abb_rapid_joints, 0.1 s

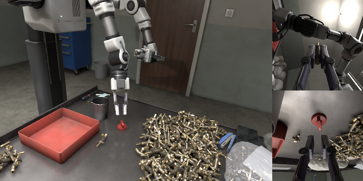R joints 104 -4 82 -77 -22 132, 653 -293 77, 29 -36 -89, 81 59 3, 16. L joints 93 -8 70 -77 102 -69, 591 -32 258, -2 -96 27, -3 27 96, 10. Torso joints 680. Camera 954 -837 459, -37 83 -42, 90 43 7
T_ROB_R: MoveAbsJ [104.0,-4.3,82.4,-77.4,-21.9,132.0], vmax, fine, tool0;
T_ROB_R: g_MoveTo 15.8;
T_ROB_L: MoveAbsJ [92.6,-8.0,69.8,-77.4,102.4,-69.3], vmax, fine, tool0;
T_ROB_L: g_MoveTo 10.3;
Set_torso [680.2];

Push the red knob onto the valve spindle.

T_ROB_R: MoveAbsJ [102.3,-4.6,80.6,-82.9,-22.9,133.3], vmax, fine, tool0;
T_ROB_L: g_MoveTo 0.0;
